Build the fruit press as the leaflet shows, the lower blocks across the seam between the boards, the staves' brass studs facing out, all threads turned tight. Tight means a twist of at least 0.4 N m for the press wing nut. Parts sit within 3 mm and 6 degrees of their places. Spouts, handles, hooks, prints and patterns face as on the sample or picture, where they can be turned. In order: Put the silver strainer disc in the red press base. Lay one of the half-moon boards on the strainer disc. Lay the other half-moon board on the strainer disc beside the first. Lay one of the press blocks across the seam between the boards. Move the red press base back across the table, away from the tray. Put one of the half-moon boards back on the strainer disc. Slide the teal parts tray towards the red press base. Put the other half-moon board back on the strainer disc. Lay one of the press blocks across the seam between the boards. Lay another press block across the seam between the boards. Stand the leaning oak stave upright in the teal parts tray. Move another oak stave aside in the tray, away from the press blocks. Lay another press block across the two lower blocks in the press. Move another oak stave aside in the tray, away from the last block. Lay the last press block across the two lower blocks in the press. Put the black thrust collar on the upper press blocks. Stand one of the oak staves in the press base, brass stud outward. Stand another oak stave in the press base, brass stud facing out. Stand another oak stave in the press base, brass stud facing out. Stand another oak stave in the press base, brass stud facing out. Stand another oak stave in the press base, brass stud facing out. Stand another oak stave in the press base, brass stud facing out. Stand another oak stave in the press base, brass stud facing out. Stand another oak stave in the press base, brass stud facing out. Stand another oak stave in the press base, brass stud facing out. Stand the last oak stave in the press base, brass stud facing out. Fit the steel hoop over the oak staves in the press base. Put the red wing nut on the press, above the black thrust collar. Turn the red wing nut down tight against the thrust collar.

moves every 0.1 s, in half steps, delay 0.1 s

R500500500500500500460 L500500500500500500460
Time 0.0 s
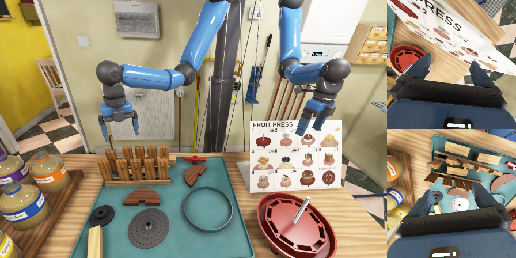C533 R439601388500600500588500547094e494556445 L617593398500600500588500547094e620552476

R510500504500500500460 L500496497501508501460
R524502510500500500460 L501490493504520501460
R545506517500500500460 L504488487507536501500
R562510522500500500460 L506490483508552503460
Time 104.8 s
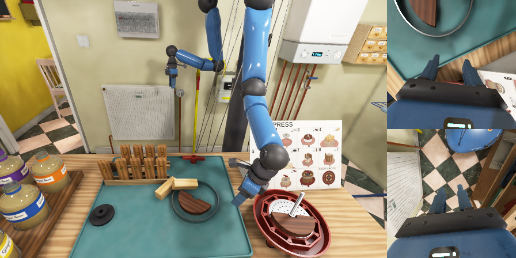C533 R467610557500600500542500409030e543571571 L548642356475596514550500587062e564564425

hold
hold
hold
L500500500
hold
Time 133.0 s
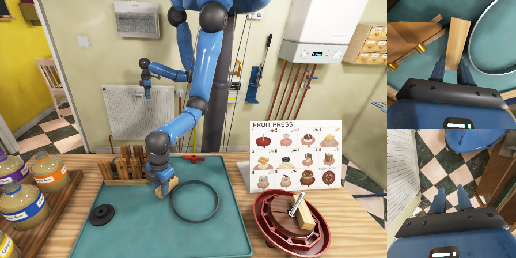C533 R424630553500600500542500409030e500591567 L477646365500600500582500442031e509590438

L575456473500490500500
L596460466500488500500
L607468463501486499500
L613472460501484499500
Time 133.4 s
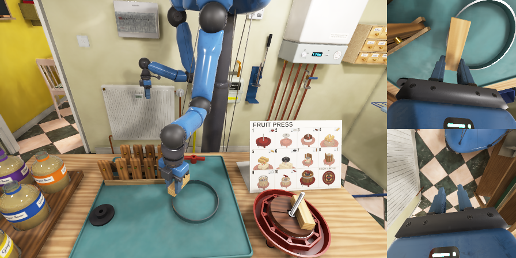C533 R423630553500600500542500409030e500591567 L492637360499600500585501448031e513590436

L613476457499482499500
L612480459499482499500
L612482459500482497500
L613480457501480499500
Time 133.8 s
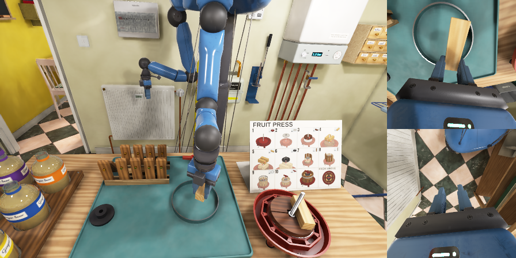C533 R424630553500600500542500409030e500591567 L517632351499600500591501460031e520588430

L613484457500480500500
L616488460499482499500
L616490463499484499500
L616490463499484499500
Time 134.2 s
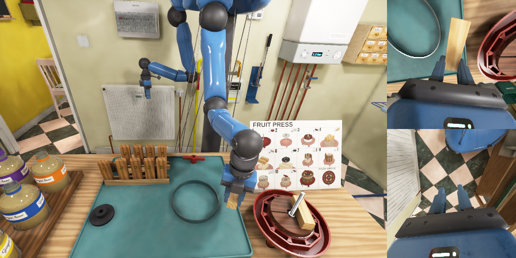C533 R424630553500600500542500409030e500591567 L542629342500600500596500473031e529583420

L612492464500484500500
L607496466500486500500
L595498470500488497500
L576500477500492497500
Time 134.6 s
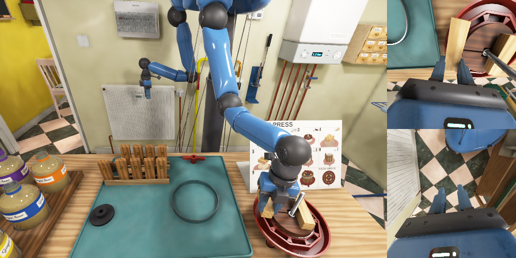C533 R424630553500600500542500409030e500591567 L567627335499600500599501485031e541573410

L548502486499496499500
L527504493
L513504496500498500500
hold
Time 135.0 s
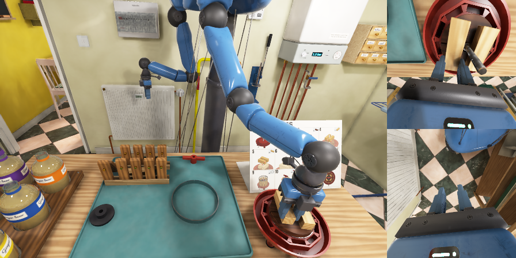C533 R424630553500600500542500409030e500591567 L580628331500600500599500489031e547567404

hold
hold
hold
L503504500
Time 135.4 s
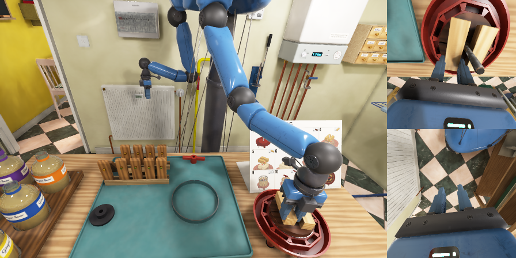C533 R424630553500600500542500409030e500591567 L580629331500600500599500490031e548566404

L506510500
L504512499
L501510499500500500510
L500506500500500500507
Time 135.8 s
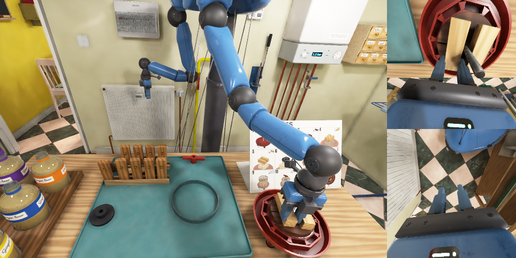C533 R424630553500600500542500409030e500591567 L581631331500600500599500490031e548565403

hold
hold
hold
hold
